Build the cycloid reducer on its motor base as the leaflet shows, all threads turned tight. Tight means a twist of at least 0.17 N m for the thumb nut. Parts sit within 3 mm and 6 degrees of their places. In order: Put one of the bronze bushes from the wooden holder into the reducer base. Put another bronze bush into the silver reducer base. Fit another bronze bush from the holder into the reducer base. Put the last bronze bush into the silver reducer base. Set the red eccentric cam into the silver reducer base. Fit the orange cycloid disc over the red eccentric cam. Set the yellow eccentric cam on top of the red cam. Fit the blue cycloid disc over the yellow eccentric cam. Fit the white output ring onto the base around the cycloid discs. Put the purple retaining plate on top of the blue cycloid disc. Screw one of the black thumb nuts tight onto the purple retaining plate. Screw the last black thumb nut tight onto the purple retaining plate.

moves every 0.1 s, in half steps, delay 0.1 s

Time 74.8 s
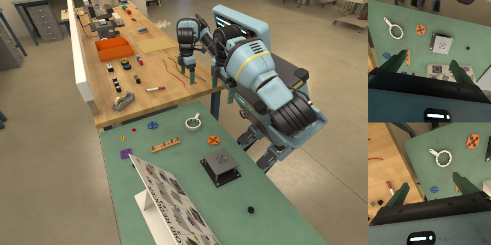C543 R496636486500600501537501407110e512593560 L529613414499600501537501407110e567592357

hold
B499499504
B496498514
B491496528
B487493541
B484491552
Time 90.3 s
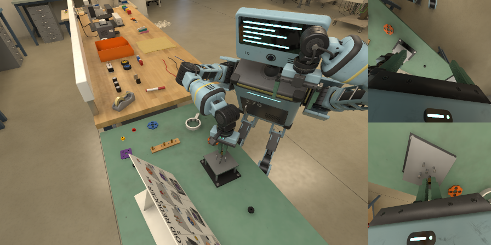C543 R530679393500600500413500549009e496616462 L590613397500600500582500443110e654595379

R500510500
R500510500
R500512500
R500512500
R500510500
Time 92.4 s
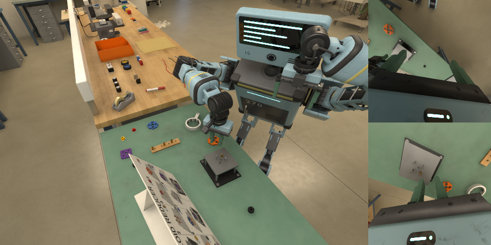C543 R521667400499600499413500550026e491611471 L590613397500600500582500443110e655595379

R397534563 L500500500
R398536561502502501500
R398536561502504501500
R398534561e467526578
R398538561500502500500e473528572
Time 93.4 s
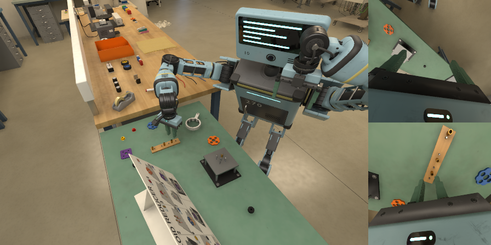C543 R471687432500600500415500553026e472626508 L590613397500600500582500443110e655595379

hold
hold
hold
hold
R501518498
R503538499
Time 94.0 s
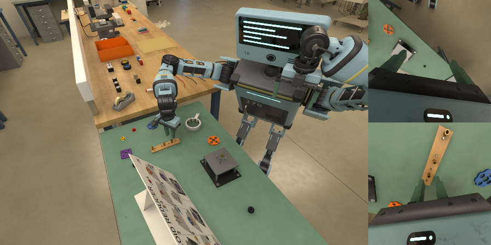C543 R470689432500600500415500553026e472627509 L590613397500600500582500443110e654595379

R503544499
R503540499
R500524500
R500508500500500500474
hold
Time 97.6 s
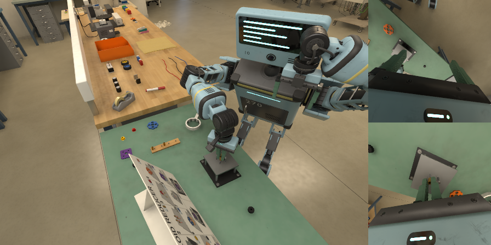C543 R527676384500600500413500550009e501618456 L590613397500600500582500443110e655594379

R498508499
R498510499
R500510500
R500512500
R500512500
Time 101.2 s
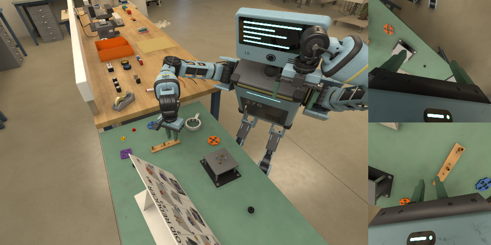C543 R472681421500600500411500545026e474624497 L590613397500600500582500443110e654595379

R456536528
R479526513
hold
R498502499
hold
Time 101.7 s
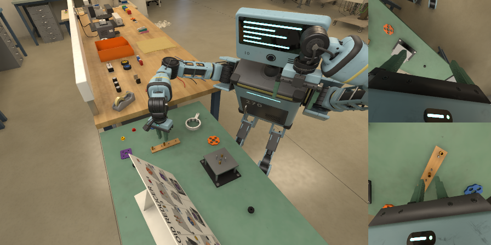C543 R461689428500600500410500544026e472628504 L590613397500600500582500443110e655595379

hold
hold
R500518500
R501536498
R500544500
R498538499
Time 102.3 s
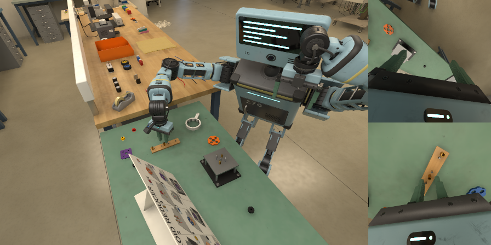C543 R461694428500600500410500544026e472630503 L590613397500600500582500443110e654595379

R500522500
R500506500499500502474
R501500498
hold
R500500500
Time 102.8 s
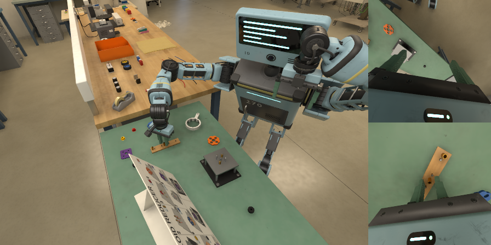C543 R461698428499600500410499544026e471632503 L590613397500600500582500443110e654595379

hold
hold
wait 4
R500496500
R500476500
R502452501500498500500
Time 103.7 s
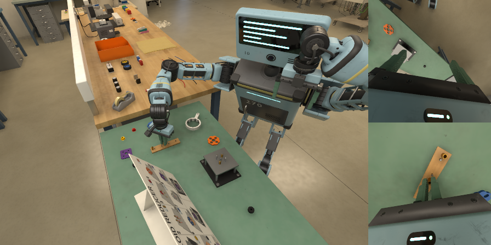C543 R461697428499600500410500544009e471632503 L590613397500600500582500443110e654595379

R505430499500494500500
R516422493501486498500
R543432477500468500500e512466479
R573450461502450501500e516466463
R596466449502436501500e520472449
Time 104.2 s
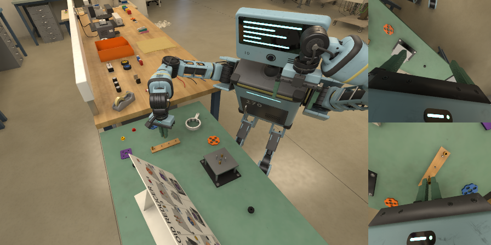C543 R465681425500600499406500533009e473625502 L590613397500600500582500443110e654595379

R609478443500430500500
R612486442500432500500
R609488443500432500500
R610490441501432498500
R610490441501432498500e544488424
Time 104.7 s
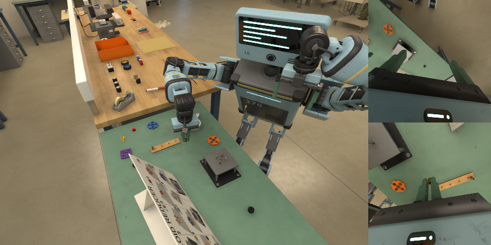C543 R493674410499600500404499471009e479620485 L590613397500600500582500443110e654595379

R612490442500430500500
R612488442499430502500
R609494443500434500500
R600498447500438500500
R573508461498450499500
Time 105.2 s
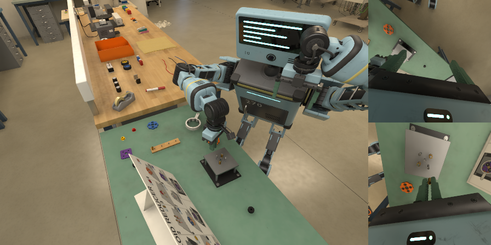C543 R523671393499600500441500419009e493619464 L590613397500600500582500443110e655594379

R541516477498468499500
R515514490498484499500
R504506498
hold
hold
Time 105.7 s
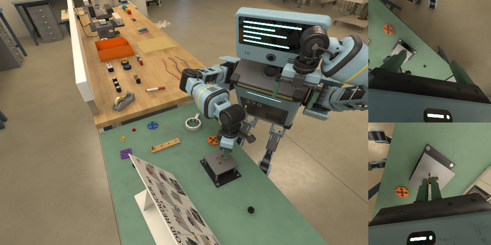C543 R533674387500600499465499406009e500621456 L590613397500600500582500443110e654595379

hold
R500502500
R500504500
R500508500
R500508500
R500510500
R500510500
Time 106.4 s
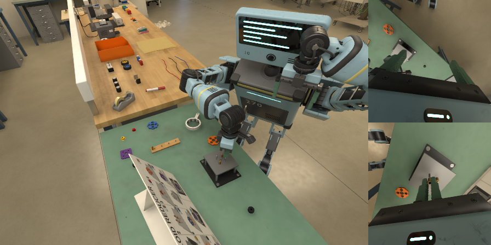C543 R534675387500600499465499406009e499622456 L590613397500600500582500443110e655595379

R500510500
R500510500
R500510500
R500510500
R500510500
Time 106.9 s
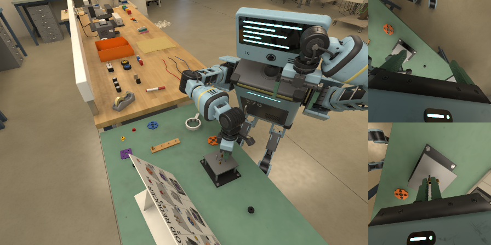C543 R534678387500600499465499406009e499623456 L590613397500600500582500443110e655595379

R500512500
R500512500
R500510500
R500510500
R500510500
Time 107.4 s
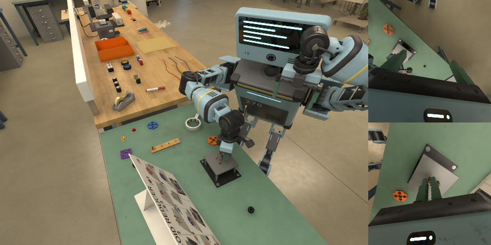C543 R534681387500600499465499406009e499625456 L590613397500600500582500443110e655595379

R500510500e501500498
R500510500e501500498
R500508500e500500500
hold
hold
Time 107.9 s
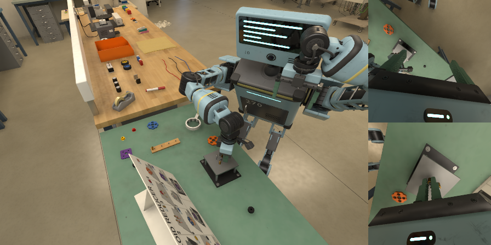C543 R534683387500600499465499406009e499625456 L590613397500600500582500443110e655594379

R500500500
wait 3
R500500500500500500510
R500500500500500500508
hold
hold
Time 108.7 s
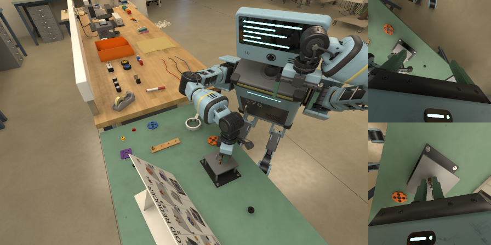C543 R534683387500600499465499406017e499625456 L590613397500600500582500443110e655594379

R500492500
R500472500
R495448501500500500509
R485424505
R464422514
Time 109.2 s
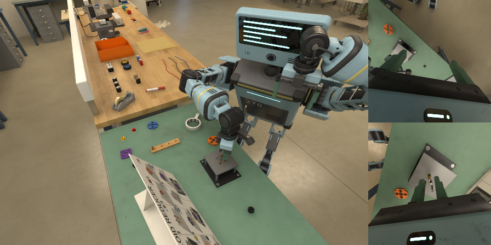C543 R533675387500600499465499406026e499622456 L590613397500600500582500443110e655594379

R427452527
R397490538
R387514541
R389524540e449512561
R389526540
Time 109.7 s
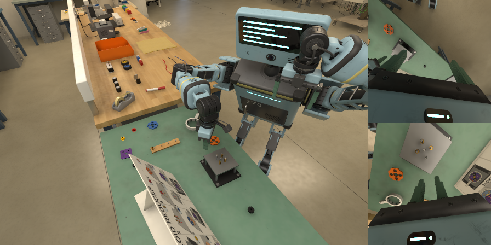C543 R510669396500600499465500406026e489620468 L590613397500600500582500443110e655594379

R390522538
R389526540
R390526538
R390526538
R389526540
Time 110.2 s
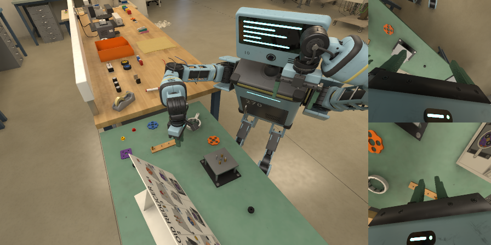C543 R480675408500600500465500406026e479626483 L590613397500600500582500443110e655594379

R392526539e483516534
R395528539e487512527
R398532536
R413536531500498500500
R441538522
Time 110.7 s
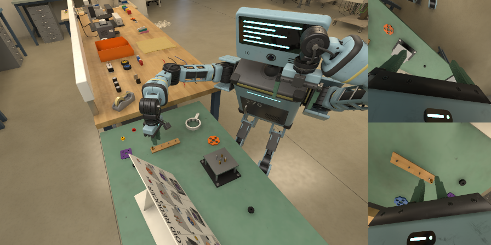C543 R452684419500600500465500406026e474631492 L590613397500600500582500443110e655594379

R471530511
R489514503
hold
hold
hold
hold
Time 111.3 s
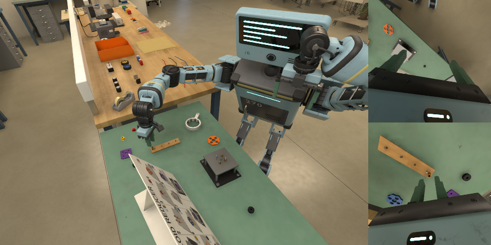C543 R446688421500600500466500406026e473634493 L590613397500600500582500443110e655594379

R502520501
R502538501500502500500
R500546500
R500540500
R500526500
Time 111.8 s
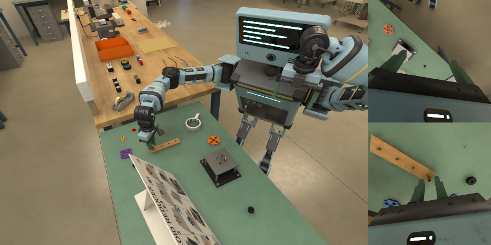C543 R446696421500600500465500406026e473637493 L590613397500600500582500443110e655594379

R500508500500500500474
R500500500
hold
hold
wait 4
R500496500
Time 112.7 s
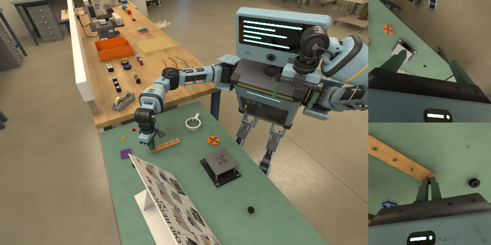C543 R446698421500600500465500406009e473639493 L590613397500600500582500443110e655594379

R500476500
R503452499
R514424496
R531410490
R564424477e511456488
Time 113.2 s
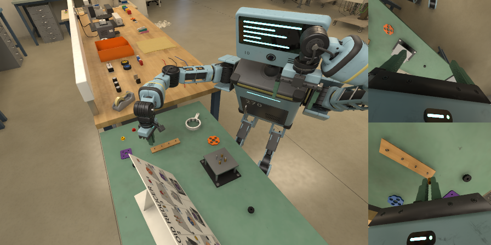C543 R448686421500600500465500406009e473635493 L590613397500600500582500443110e655594379

R593450466
R608474461
R612484458500500500500
R614488457
R614488457
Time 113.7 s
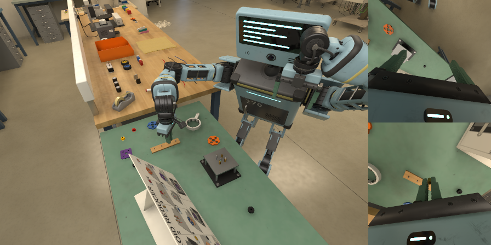C543 R474675410499600500465500406009e476627488 L590613397500600500582500443110e655594378

R613490459e528480451
R612490458
R614488457
R613490459
R609494459
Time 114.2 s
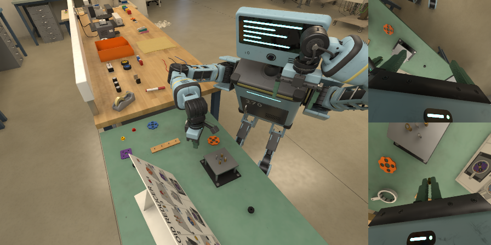C543 R505672398500600500465500406009e484623474 L590613397500600500582500443110e655594378

R601498461
R573508473
R538518485
R515514495
hold
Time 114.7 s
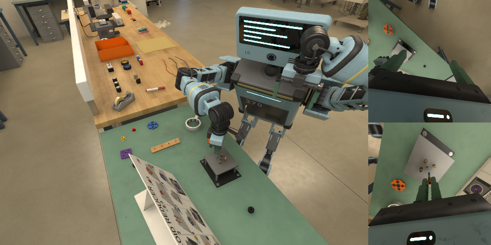C543 R524674390500600500465500406009e494622461 L590613397500600500582500443110e655594378

hold
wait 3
R499504502
R499508502e500498500
R500510500e502494501
R500508500e501500498
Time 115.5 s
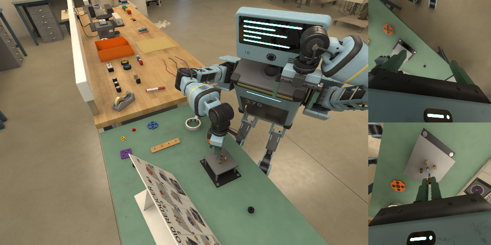C543 R524675391500600500465500406009e494622461 L590613397500600500582500443110e655594378

R500508500
R498510499
R498510499
R500512500
R500512500
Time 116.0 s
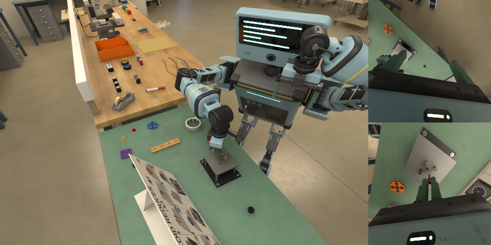C543 R524677391500600500465500406009e494623461 L590613397500600500582500443110e655594379

R500512500
R500510500
R500510500
R500510500
R500510500
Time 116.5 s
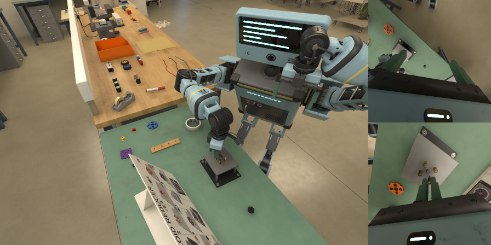C543 R524680391500600500465500406009e493625461 L590613397500600500582500443110e655594379

R500510500
R500510500
R498510499
R498510499
hold
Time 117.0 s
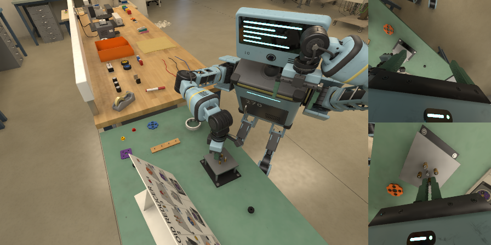C543 R524683391500600500465500406009e493626461 L590613397500600500582500443110e655594379

hold
R500502500500500500510
R500502500500500500508
hold
hold
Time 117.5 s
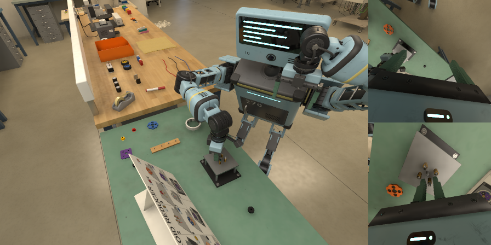C543 R524684391500600500465500406018e493626461 L590613397500600500582500443110e655595379

R500496500
R500474500
R497448501500500500525
R485422510
R466414522
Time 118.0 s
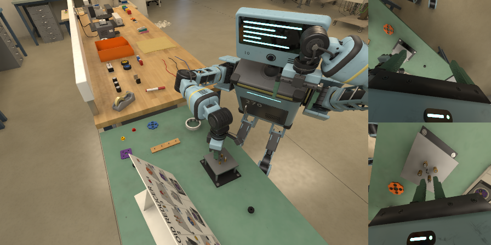C543 R524678391500600500465500406026e493624461 L590613397500600500582500443110e655595379

R433442540e470472548
R404484558502498501500e449496568
R390512566e442514577
R389522565e446520582
R391524564e452522583
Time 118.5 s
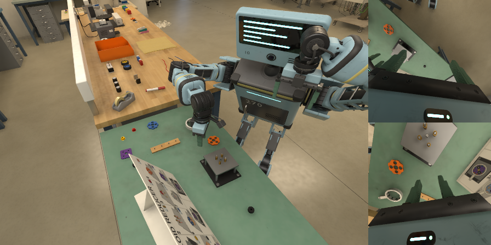C543 R505667403500600500466500406042e484620476 L590613397500600500582500443110e655594378

R394524564500498500500e461522577
R392524563
R392524563
R392524563
R394524564500498500500
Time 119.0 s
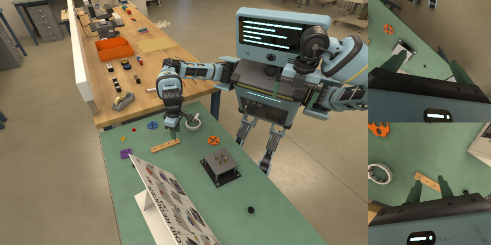C543 R476674421500600500467500406042e474627497 L590613397500600500582500443110e655595379

R394524564e488516560
R392524563
R391522564501498503500
R391524564
R392524563
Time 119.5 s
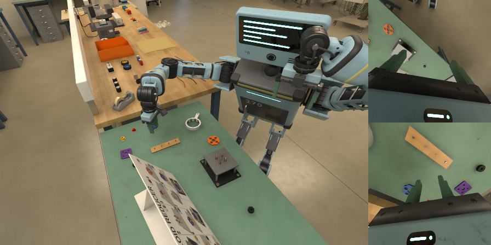C543 R447681439500600500468500405042e470632512 L590613397500600500582500443110e655594378

R391528564500500500500
R396532560
R406534555499498502500e500510496
R431536539
R460532521
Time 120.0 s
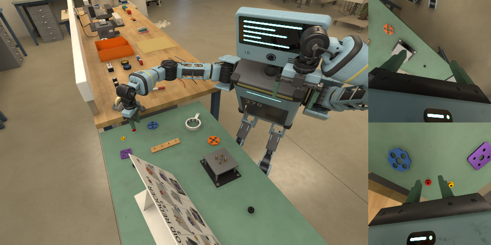C543 R419689457501600500469500405042e470637514 L590613397500600500582500443110e655594379

R482522508
hold
hold
hold
hold
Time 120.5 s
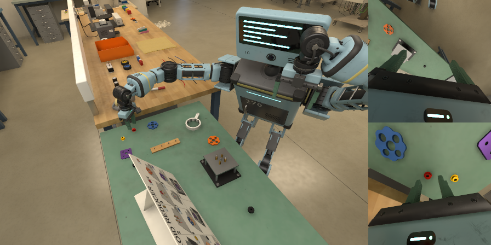C543 R414693460500600500470500405042e469639513 L590613397500600500582500443110e655594379

R502516504500498500500
R507532508500496500500
R505540507
R502536501
R501522498
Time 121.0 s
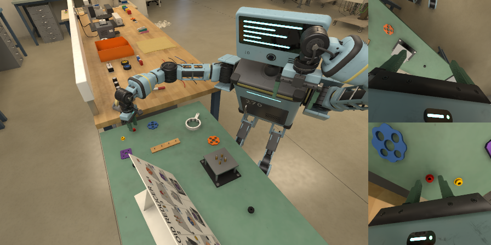C543 R414699461500600500471500404042e469641515 L590613397500600500582500443110e655594378

R501508498500500500467
R500500500
hold
hold
hold
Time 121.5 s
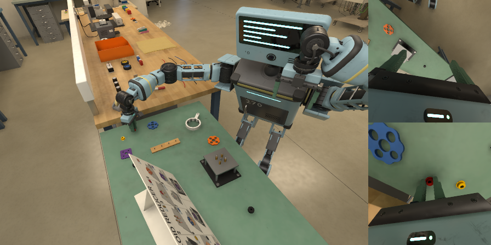C543 R414702461500600500471500404018e469642515 L590613397500600500582500443110e655594378

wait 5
R500496500
R503476499
R512454495
R547444479500508500500
R584448463500516500500
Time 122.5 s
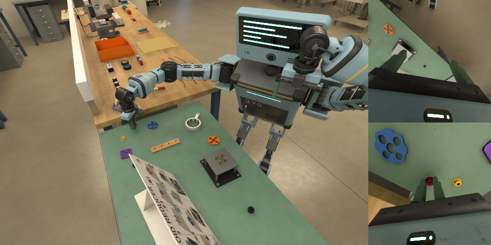C543 R417695460500600500470500404018e469640516 L590613397500600500582500443110e655594378

R604456456501520498500e504478521
R611462451501520498500e503476506
R612466449501520498500
R615466448499520497500
R614468450499522497500
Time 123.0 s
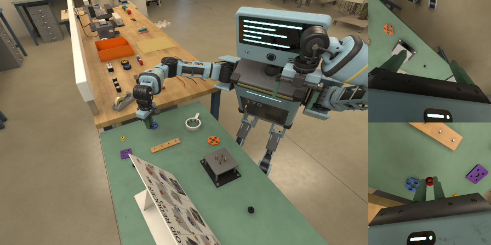C543 R445684446499600500454500411018e470634519 L590613397500600500582500443110e655594379

R612468449501522498500
R614468446501520498500e507470456
R616468447501520498500
R612468449500520500500
R614466450500520500500
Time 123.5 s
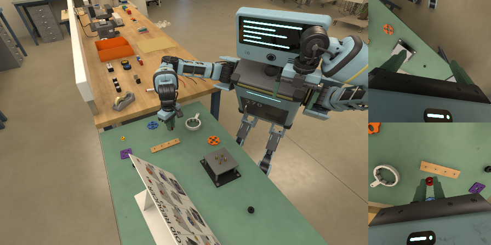C543 R475675432499600500437500422018e471628509 L590613397500600500582500443110e655594378

R612468449499520497500
R612468446499520497500e528464426
R609468443500520500500e538456422
R605466438500522500500
R599466428498522499500
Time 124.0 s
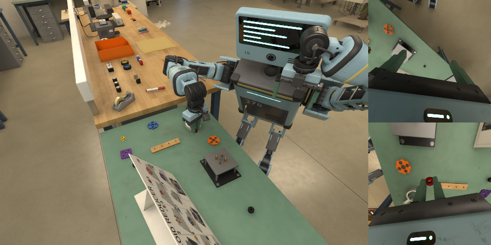C543 R505666416499600500424500435018e478619490 L590613397500600500582500443110e655594379

R591468418498520499500
R581480408500520500500
R569500404500520500500
R547546426498520499500e550514434
R526584455498518499500e522528462
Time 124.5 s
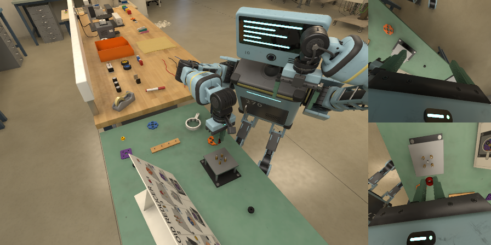C543 R527662393500600501413500452018e495614464 L590613397500600500582500443110e655594379

R509584480498512499500e502534480
R501562494
R497532501
R499512502500502500500
hold
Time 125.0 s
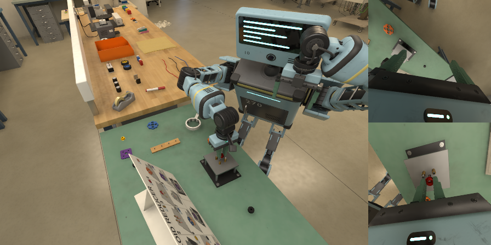C543 R529678389500600500409500458018e497621459 L590613397500600500582500443110e655594379

R500500500
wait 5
R500502500
R500508500
R499510502
R500510500
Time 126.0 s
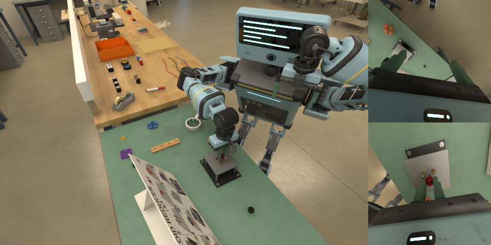C543 R529679389500600500409500459018e497621459 L590613397500600500582500443110e655594379

R498510499
R500512500
R500508500
hold
hold
